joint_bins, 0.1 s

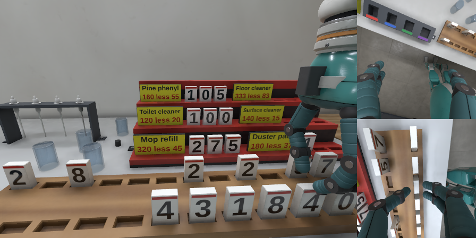R joints 99 92 -95 140 -86 71 85, 297 -268 84, -4 1 -100, -95 30 4, 25, tips 0 -21 145, 12 21 147, -12 20 147. L joints 135 96 -100 116 -61 96 -45, 361 320 295, 0 0 -100, 0 -100 0, 126, tips 0 75 145, 12 -74 147, -12 -74 147. Torso joints 471. Base. Head -21 18. Camera 195 -33 216, 89 -34 -31, -36 -93 0

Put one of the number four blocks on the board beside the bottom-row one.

127 128 128 128 127 128 128 49 128 128 128 128 128 128 128 128 128 128 128 128 128 128 128 128 255 128 128 128 128 128 128 128 128 128 128 128 128 128 128 128
